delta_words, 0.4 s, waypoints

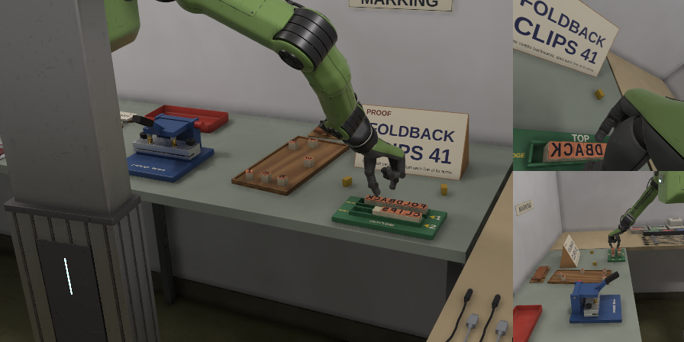R 244 735 1523, 6 100 -3, 86 -3 50, 17, tips 15 25 124, 15 69 125, 6 43 73, -10 41 65. Base. Camera 813, -3 41 91, 100 6 0

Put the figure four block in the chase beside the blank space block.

R right 2 away 7 tipaway 4 cw 23 tipright 3 open 1t500500500i500499500m500500501r500499500 B500500500
